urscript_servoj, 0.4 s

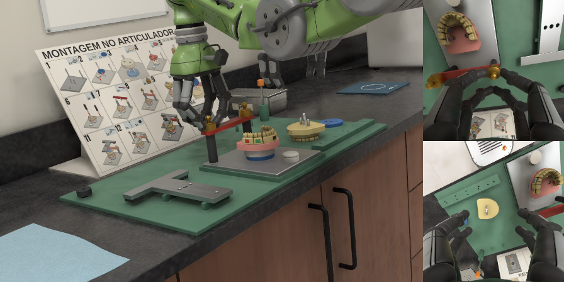R joints -11 -21 85 51 115 154 55, 475 -121 147, 0 0 -100, 33 94 0, 84, tips 18 -50 147, 18 50 147, -18 50 147, -18 -50 147. L joints -14 7 52 52 123 144 37, 550 83 100, 0 0 -100, 16 99 0, 17, tips 19 17 145, 18 -16 145, -18 -5 145, -18 4 145. Torso joints 814. Base. Camera -194 808 327, 69 -68 -25, -72 -68 -13
servoj([-0.1916, -0.3612, 1.4859, 0.8842, 2.0071, 2.6853, 0.9680]) # right
rq_move(85) # right
set_thumb([0.018, -0.050, 0.147]) # right
set_index([0.018, 0.050, 0.147]) # right
set_middle([-0.018, 0.050, 0.147]) # right
set_ring([-0.018, -0.050, 0.147]) # right
servoj([-0.2415, 0.1254, 0.9058, 0.9009, 2.1458, 2.5120, 0.6531]) # left
rq_move(220) # left
set_thumb([0.019, 0.017, 0.145]) # left
set_index([0.018, -0.016, 0.145]) # left
set_middle([-0.018, -0.005, 0.145]) # left
set_ring([-0.018, 0.004, 0.145]) # left
set_torso([0.814])
set_base([0.000, 0.000, 0.0000])

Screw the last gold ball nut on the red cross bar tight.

rq_move(84) # right
servoj([-0.2479, 0.1191, 0.9270, 0.8789, 2.1547, 2.4997, 0.5339]) # left
rq_move(251) # left
set_thumb([0.018, -0.012, 0.129]) # left
set_index([0.020, 0.025, 0.118]) # left
set_middle([-0.018, 0.034, 0.114]) # left
set_ring([-0.018, -0.034, 0.114]) # left
set_base([0.000, 0.000, -0.0002])
